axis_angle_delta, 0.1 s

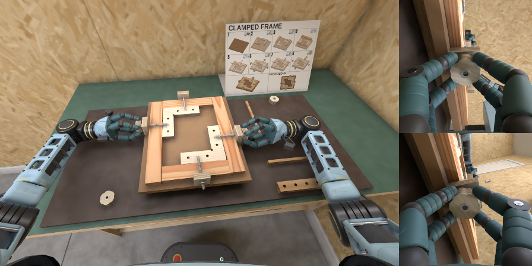R 473 -158 82, -12 99 0, 19 2 98, 18, tips 19 -18 130, 19 16 130, -19 17 130, -19 -18 130. L 505 220 83, 11 -99 0, -7 -1 100, 17, tips 19 16 130, 19 -17 131, -19 -17 131, -19 17 131. Base. Head 0 52. Camera 129 0 529, 61 0 -79, 0 -100 0

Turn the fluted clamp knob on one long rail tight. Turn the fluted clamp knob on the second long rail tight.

right position: 0.0 -0.1 0.0; rotation: -0.12 0.99 0.00 33.3; gripper: 0.2; thumb: 0.0 0.6 -0.2; index: 0.0 -1.0 -0.4; middle: 0.0 -1.0 -0.4; ring: 0.0 1.1 -0.4
left position: -0.1 0.0 0.0; rotation: 0.11 -0.99 0.00 35.2; gripper: 0.2; thumb: 0.0 -0.7 -0.2; index: 0.0 1.3 -0.5; middle: 0.0 1.2 -0.4; ring: 0.0 -1.2 -0.4
base: 0.0 0.0 0.0
head: 0.1 0.0
